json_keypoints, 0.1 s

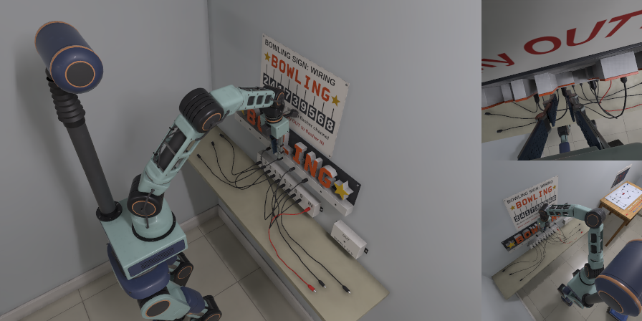R 574 14 260, 18 1 -98, 3 -100 0, 22. Base. Camera -145 -784 1205, 41 60 -68, 83 -56 1
{"arm": {"points": [551.9, 13.0, 377.6, 573.0, 35.1, 259.6, 574.4, -7.3, 259.6]}, "base": [0.0, 0.0, 0.000]}

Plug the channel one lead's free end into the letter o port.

{"arm": {"points": [535.0, 61.8, 392.7, 560.9, 83.1, 275.5, 561.9, 40.7, 275.7]}, "base": [-0.1, 0.0, 0.000]}
